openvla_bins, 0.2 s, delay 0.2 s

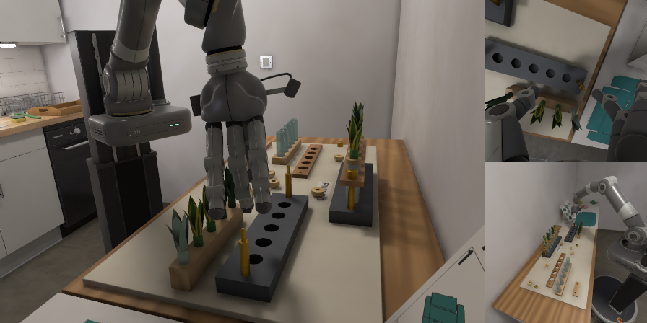R 10 35 549, 18 95 25, -10 27 -96, 99, tips 0 -62 177, 30 123 159, 0 61 179, -30 123 159. Camera 380, -5 -95 -30

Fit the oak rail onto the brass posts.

140 118 161 130 131 131 243 128 126 127 128 128 128 128 128 128 128 128 128
